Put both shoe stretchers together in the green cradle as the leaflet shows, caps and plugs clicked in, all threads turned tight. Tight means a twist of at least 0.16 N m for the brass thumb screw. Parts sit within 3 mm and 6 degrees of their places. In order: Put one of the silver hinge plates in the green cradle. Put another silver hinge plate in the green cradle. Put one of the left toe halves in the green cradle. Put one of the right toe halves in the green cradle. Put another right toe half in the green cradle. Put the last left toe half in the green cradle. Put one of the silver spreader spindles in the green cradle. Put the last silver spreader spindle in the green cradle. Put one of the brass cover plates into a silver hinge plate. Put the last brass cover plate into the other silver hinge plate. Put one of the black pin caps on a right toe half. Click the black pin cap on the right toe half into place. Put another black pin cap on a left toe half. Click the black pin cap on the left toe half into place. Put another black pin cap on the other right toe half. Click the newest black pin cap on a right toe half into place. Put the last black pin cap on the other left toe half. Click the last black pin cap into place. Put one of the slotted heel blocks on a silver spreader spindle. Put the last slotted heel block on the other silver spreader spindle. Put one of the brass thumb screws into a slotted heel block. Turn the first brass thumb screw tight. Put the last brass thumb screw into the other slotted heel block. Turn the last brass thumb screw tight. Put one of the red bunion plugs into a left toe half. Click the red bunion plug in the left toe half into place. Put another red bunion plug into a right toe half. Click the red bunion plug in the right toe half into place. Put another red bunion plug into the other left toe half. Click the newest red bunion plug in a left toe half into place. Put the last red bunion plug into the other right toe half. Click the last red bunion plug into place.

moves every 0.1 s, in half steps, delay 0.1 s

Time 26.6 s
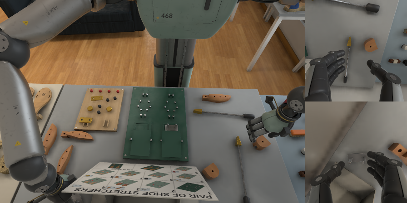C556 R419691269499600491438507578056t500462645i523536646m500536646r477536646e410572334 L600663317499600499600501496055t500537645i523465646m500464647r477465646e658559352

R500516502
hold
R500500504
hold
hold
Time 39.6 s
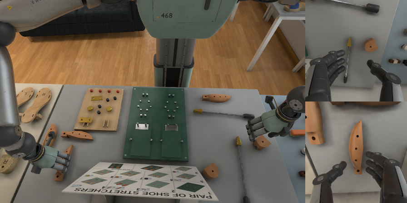C556 R396692297501600501600499497048t500467645i523532647m500532647r477532647e391572354 L600663317499600499600501496055t500537645i523465646m500464647r477465646e657559352

R500528502
R502512502
hold
R500498502
hold
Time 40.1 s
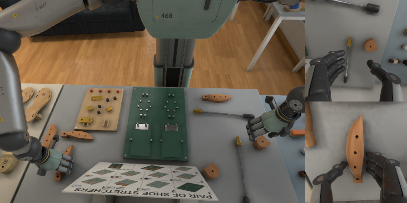C556 R396697297501600500600499497048t500467645i523532647m500532647r477532647e393574353 L600663317499600499600501496055t500537645i523465646m500464647r477465646e657559352

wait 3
Rt500503500i500496500m500496500r500496500
R500498504t500505500i500495500m500495500r500495500
Ri500495500m500495500r500495500
Rt500505500i500495500m500494500r500495500
Rt500505500i500495500m500494500r500495500
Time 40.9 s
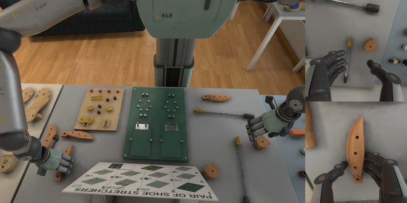C556 R396697297501600500600499497038t500471645i523526647m500527647r477526647e392574353 L600663317499600499600501496055t500537645i523465646m500464647r477465646e657559352

Rt500505500i500495500m500495500r500495500
Rt500505500i500495500m500494500r500495500
Rt500499500i500500499m500494500r500495500
Rt500499500m500494500r500495500
Rt500501500i500499500m500499500r500499500
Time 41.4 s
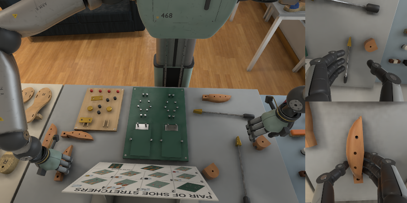C556 R396697297501600500600499497029t500473645i523524646m500519647r477520647e392574353 L600663317499600499600501496055t500537645i523465646m500464647r477465646e657559352

Rt500514496i500493499m500495498r500496498
Rt500526490i500487497m500490496r500491496
Rt500532485i500483494m500485494r500485494
Rt500530486i500483494
R500488502i500482494m500484494r500484495e501490494
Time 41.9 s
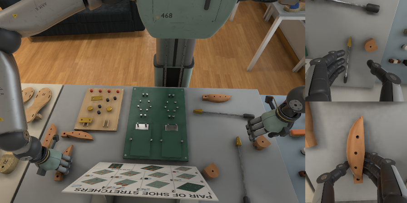C556 R396697297501600500600499497024t500477644i523523646m500519647r477520646e392574353 L600663317499600499600501496055t500537645i523465646m500464647r477465646e657559352

R500474502
R502456504500498500500
R505446505500496500500
R511436507500490500500
R524432511500478500500
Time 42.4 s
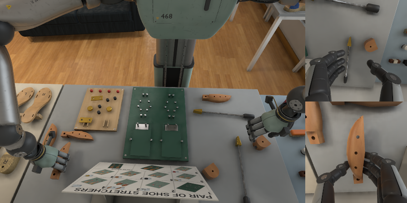C556 R397685298501600500600499501024t500477644i523523647m500519647r477520646e389567357 L600663317499600499600501496055t500537645i523465646m500464647r477465646e658559352

R542436517500460500500
R562450527500440502500
R575468533502426500500
R579484535502422500500
R579494535500422500500
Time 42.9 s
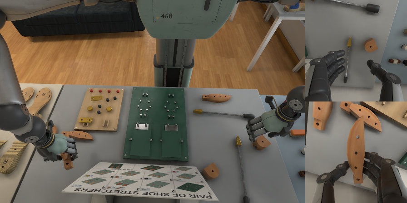C556 R414674305501600500584499555024t500477644i523523647m500519647r477519646e387561361 L600663317499600499600501496055t500537645i523465646m500464647r477465646e657559352

R581498534500420500500
R579500535500422500500
R581500536502422500500
R581498536502420500500
R579498535500420498500
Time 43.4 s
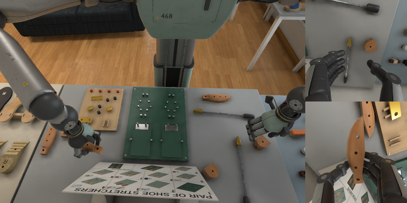C556 R436674314500600501522499597024t500477644i523523647m500519647r477519646e390561355 L600663317499600499600501496055t500537645i523465646m500464647r477465646e657559352

R579498535500422498500
R581498536500422500500e534496451
R581498534500422500500e542496446
R581498534500422500500e546500446
R579500535500422500500e552502445
